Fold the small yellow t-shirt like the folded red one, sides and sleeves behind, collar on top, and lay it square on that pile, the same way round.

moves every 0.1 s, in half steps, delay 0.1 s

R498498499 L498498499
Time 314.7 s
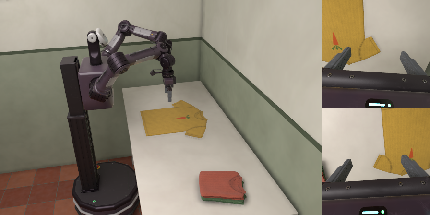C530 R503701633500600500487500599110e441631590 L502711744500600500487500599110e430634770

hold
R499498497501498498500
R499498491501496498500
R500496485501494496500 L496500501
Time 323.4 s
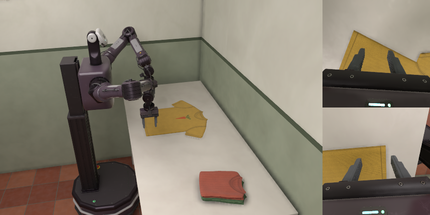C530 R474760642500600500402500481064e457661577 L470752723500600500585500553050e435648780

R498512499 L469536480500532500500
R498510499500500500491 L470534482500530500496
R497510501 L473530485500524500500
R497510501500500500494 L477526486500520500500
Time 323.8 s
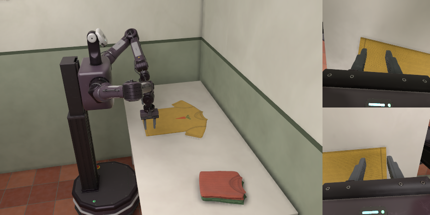C530 R474762642500600500402500481046e458663577 L463760719500600500595500532041e439651778

R497508501 L480520490500518500500
R498506499 L485514493500514500497e510500488
R498504499 L491508495499508497500
L495504496499504497500
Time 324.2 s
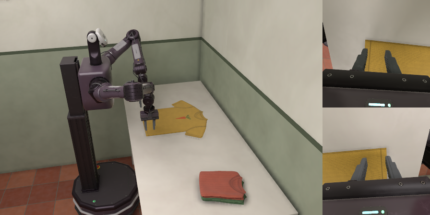C530 R474764642500600500402500481040e458664577 L460764717500600500598500520038e442652775

R497500501 L494502498500502500500
R497500501500500500497
hold
hold
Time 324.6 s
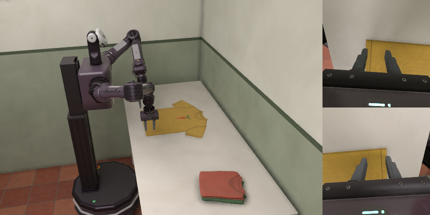C530 R474765642500600500402500481040e459664577 L460764716500600500598500519038e443652775

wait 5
L497498501
hold
hold
R497502501 L497502501
R498506499 L497508501
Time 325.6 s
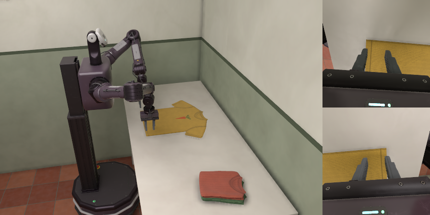C530 R474765642500600500402500481037e459664577 L459764716500600500598500519038e443652775

R498512499 L497514501
R497516501 L498518499
R497518501 L498518499
R496518499 L496518501
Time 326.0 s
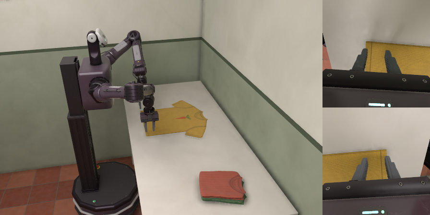C530 R473767642500600500402500481037e460665578 L459767716500600500598500519038e444654775

R496518499 L496518501
R496518501 L497518501
R497514501e506520500 L497514501
R500508500e504520499 L498510499
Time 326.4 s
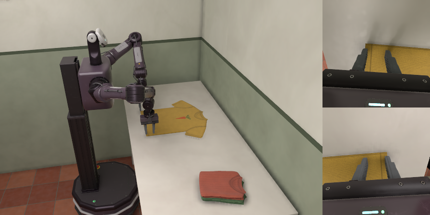C530 R473772642500600500402500481037e461667578 L459771716500600500598500519038e446657774

R498504499e503512499 L498504499
hold
hold
hold
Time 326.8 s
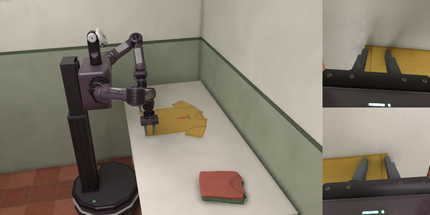C530 R473773642500600500402500481037e461670578 L459773716500600500598500519038e447657774

R497502501 L498502499
R497506501 L498506499e505514504
hold
L499502502
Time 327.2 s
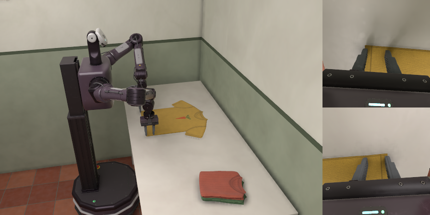C530 R473774642500600500402500481037e461670578 L459774716500600500598500519038e447659774

R498502499
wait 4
R498502499500500500495 L497500501500500500494
hold
hold
hold
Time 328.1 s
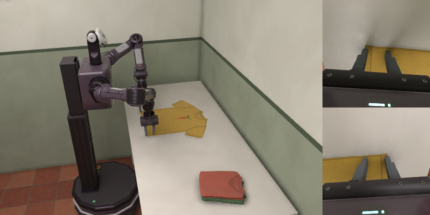C530 R473774642500600500402500481037e461670578 L459774716500600500598500519038e447659774

hold
hold
R498500499498500499496 L499500502500500500496
hold
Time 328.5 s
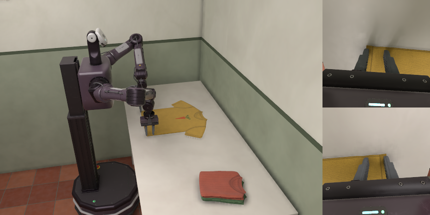C530 R473774642499600500402500481032e461670578 L459774716500600500598500519032e447659774

hold
L498500499
R498502499501500498496 L498500499501500498496
hold
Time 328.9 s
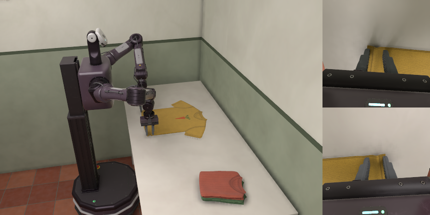C530 R473774642500600500402500481028e462670578 L459774716500600500598500519028e447659774

L498500499500500500500
hold
R497502501500500500495 L497502501500500500496
hold
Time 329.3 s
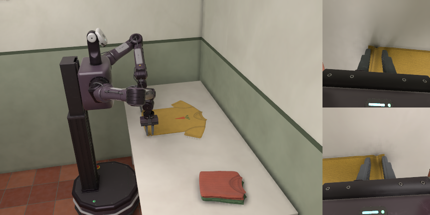C530 R473774642500600500402500481024e461670578 L459774716500600500598500519024e447659774

hold
hold
R498502499500500500496 L499500502500500500495
hold
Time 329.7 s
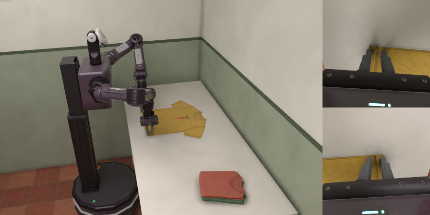C530 R473774642500600500402500481016e461670578 L459774716500600500598500519016e447659774

hold
hold
R500502500500500500495 L498500499500500500496
hold
hold
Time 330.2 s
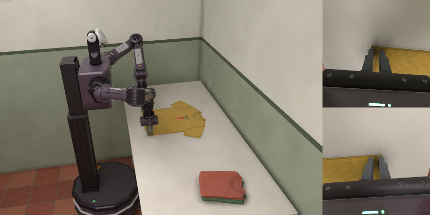C530 R473774642500600500402500481011e461670578 L459774716500600500598500519011e447659774

hold
R498502499500500500494 L498502499500500500494
R498502499500500500494 L498502499500500500494
hold
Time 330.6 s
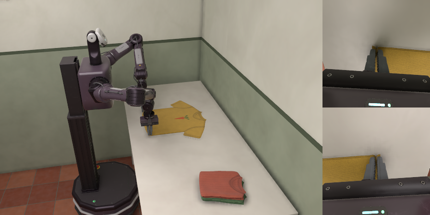C530 R473774642500600501402500481004e461671578 L459774716500600500598500519004e447659774

L499500502
hold
R498502499498500499490
hold
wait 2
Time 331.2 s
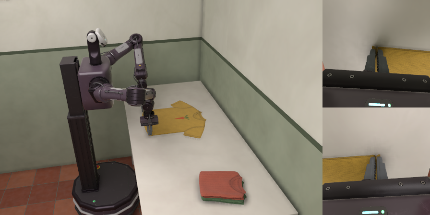C530 R473774642500600500402500481003e461670578 L459774716500600500598500519004e447659774

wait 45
R498498499 L498498499
R498494499 L498494499
R497488501 L498488499
R497482501 L497482501
R497474501 L497474501
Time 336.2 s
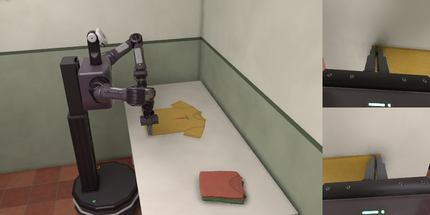C530 R473772642500600500402500481003e461670578 L459772716500600500598500519004e447659775

R497468501 L497468501
R497462501 L497462501
R495456503500502500500 L496458501
R495452503 L495452503
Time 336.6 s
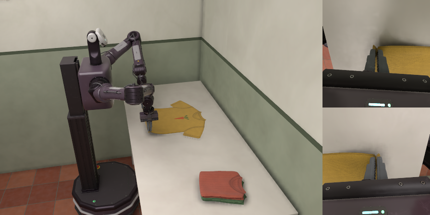C530 R473765642500600500402500481003e459667576 L459765716500600500598500519004e444655777

R492450504 L494450505500502500500e472470508
R492448506 L494448505
R492448506e488472498 L494448506
R492448506e484462503 L494448506
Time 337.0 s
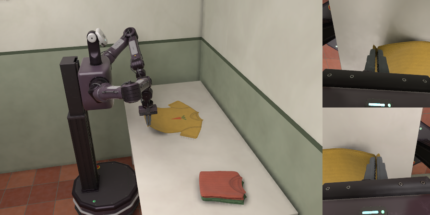C530 R472754643500600500402500482003e456663575 L458754717500600500598500518004e437649779

R492450506e482458503 L492450506
R489450507499502502500e484464505 L491452508
R489452507e484464505 L491452508500502500500
R489452507500502500500e479462506 L493452508
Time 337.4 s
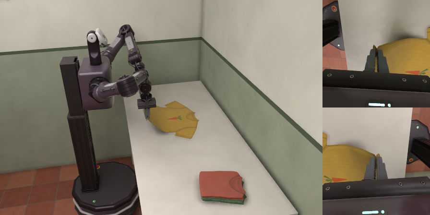C530 R470743644500600500401500483003e452655575 L457743719500600500598500518004e430644782

R489452507e480468504 L493454508
R489454507e479468506 L491454508502502501500
R487456507e478464510 L492454506
R487456508500502500500e481470509 L491456508
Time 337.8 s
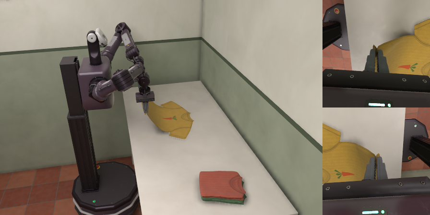C530 R468732646500600500401500484003e447647576 L455732720500600500599500516004e423641785

R489456509 L491456508500502500500
R489456507 L491456508
R489456507 L493456508
R489456507500502500500 L493456508
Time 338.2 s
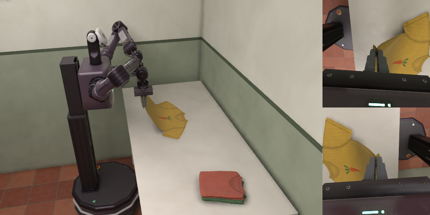C530 R466723647500600500401500484003e443642577 L454723722500600500599500515004e417639786

R489456507 L492456506500502500500
R489458507e484480510 L492458506
R491458508e477472512 L493460508
R492460506499502502500e473472512 L494462506
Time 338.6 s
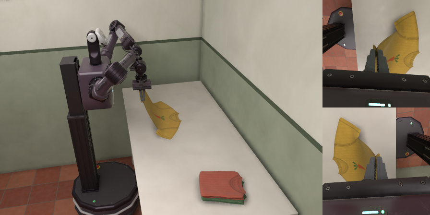C530 R464713649500600500401500485003e439639578 L453713724500600500599500514004e412637787

R492466504e478478510 L494466505499502502500e483488495
R492472504 L495470503e482484492
R495474503 L497474503e482484490
R496480501 L497480503e484486491
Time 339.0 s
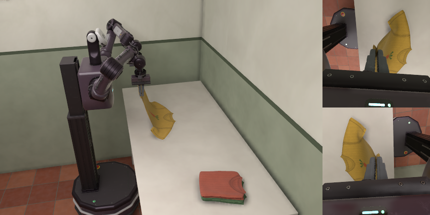C530 R463706650500600500401500486003e434634580 L452706725500600500599500514004e408635787

R496484501 L497484501e486488491
R497490501 L497490501
R497494501500502500500 L497494501
hold
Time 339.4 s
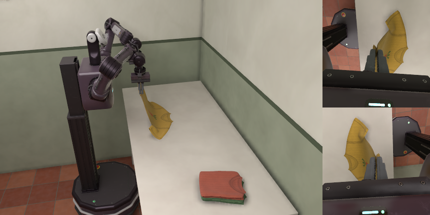C530 R462703650500600500401500486003e433633580 L452703725500600500599500514004e404632785

R498498499 L498498499
hold
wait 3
R498496499 L498498499
R498490499e502490501 L498490499e501488498
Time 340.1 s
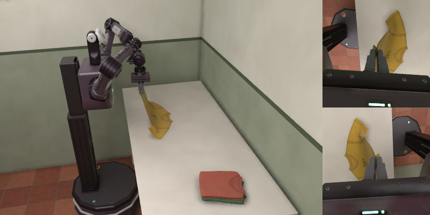C530 R463703650499600500401499487003e433633580 L452703725500600500599500514004e404632785

R498478499e502476501 L498476499e501474498
R496464499e502464501 L498464499e502464501
R496454499e501458503 L496454499e503458499
R497448501e499456504 L496448501e501456498
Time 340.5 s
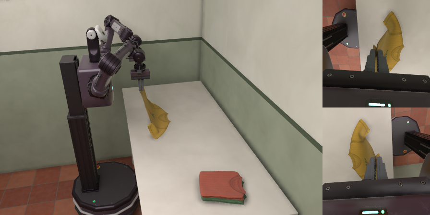C530 R462697650499600500401499487003e433628580 L452697725500600500599500514004e404627785

R497450501e499456504 L497450501e499456497
R498456499e501458503 L498456499e501458498
R498460499e502460501 L498460499e503458499
R498460499e502460501 L498460499e503460499
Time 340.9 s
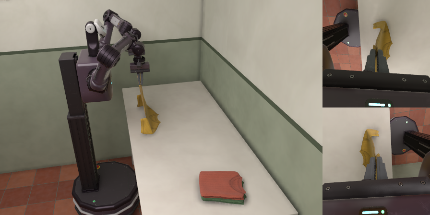C530 R463687650500600500401500487003e432618581 L452686725500600500599500514004e404618785

R498462499e502462501 L498462499e504460499
R498462499e504460501 L498462499e504460499
R497458501e502458501 L496458499e503458499
R497456501e502458501 L496456499e503458499
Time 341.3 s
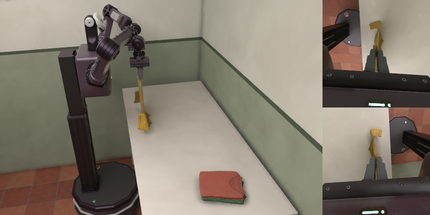C530 R463678650499600500401499487003e433610580 L452678725500600500599500514004e404609784

R496458499e502460501 L497460501e502460501
R496460499e502460501 L497460501e502460501
R498462499e502460501 L498460499e503460499
R498468499e504462499 L498468499e506462502
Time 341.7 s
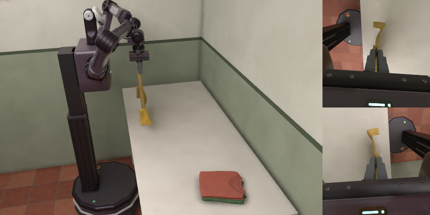C530 R463669650500600500401500487003e433601580 L452669725500600500599500514004e404600785

R498482499e506474500 L498482499e506474502
R498494499
hold
hold
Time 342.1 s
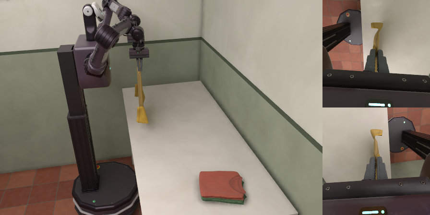C530 R463666650499600500401499487003e433595580 L452666725500600500599500514004e404595785

L496496499
hold
hold
hold
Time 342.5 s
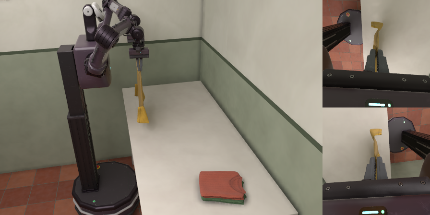C530 R463666650500600500401500487003e433595580 L452666725500600500599500514004e404595785

hold
hold
hold
hold
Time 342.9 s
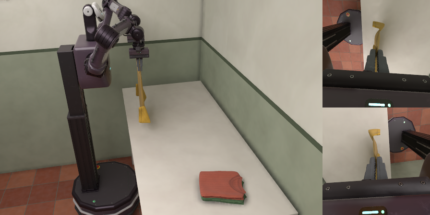C530 R463666650500600500401500487003e433595580 L452666725500600500599500514004e404595785

hold
hold
hold
hold
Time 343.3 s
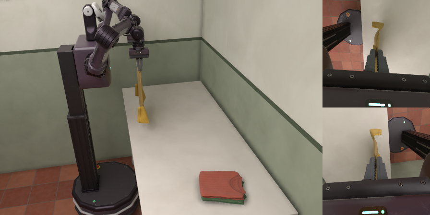C530 R463666650500600500401500487003e433595580 L452666725500600500599500514004e404595785

hold
hold
hold
hold
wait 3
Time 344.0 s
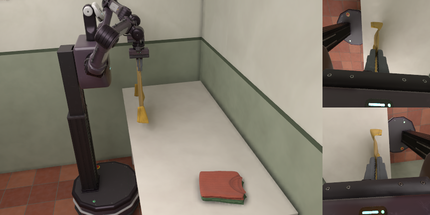C530 R463666650500600500401500487003e433595580 L452666725500600500599500514004e404595785

hold
hold
hold
hold
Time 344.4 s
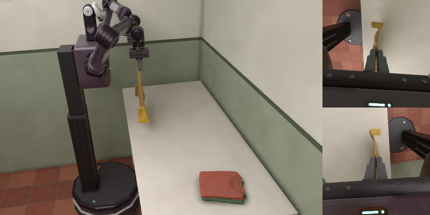C530 R463666650500600500401500487003e433595580 L452666725500600500599500514004e404595785

hold
hold
hold
hold
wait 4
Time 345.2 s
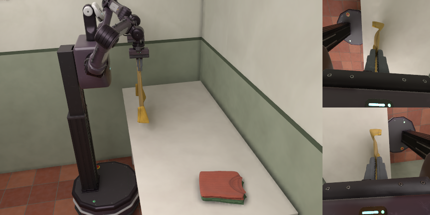C530 R463666650500600500401500487003e433595580 L452666725500600500599500514004e404595785

hold
L498500499
R498500499
R500502500 L500502500
R502506501 L504506501
R506508502 L506508502
R508510501 L508510501
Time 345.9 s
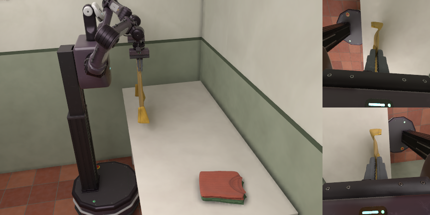C530 R463666650500600500401500487003e434595580 L453666725500600500599500514004e405595785

R512514502 L512514502
R514518502501500498500 L514518502
R518520504 L516520503
R518522502 L518522502501500498500
